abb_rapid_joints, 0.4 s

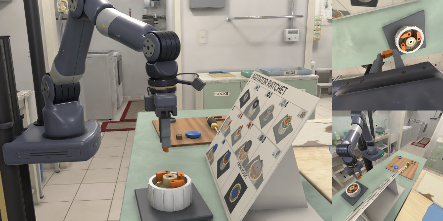R joints 51 46 60 1 74 -56, 409 -433 1011, 1 1 -100, 8 -100 0, 31. Torso joints 528. Base. Camera 377 -1206 1269, 5 97 -23, 100 -6 -3
MoveAbsJ [51.4,46.0,60.2,0.5,73.7,-56.1], vmax, fine, tool0;
g_MoveTo 31.4;
Set_torso [528.3];
Set_base [0.0,0.0,0.0];

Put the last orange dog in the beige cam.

MoveAbsJ [58.1,56.9,42.5,0.2,80.3,-63.7], vmax, fine, tool0;
g_MoveTo 20.4;
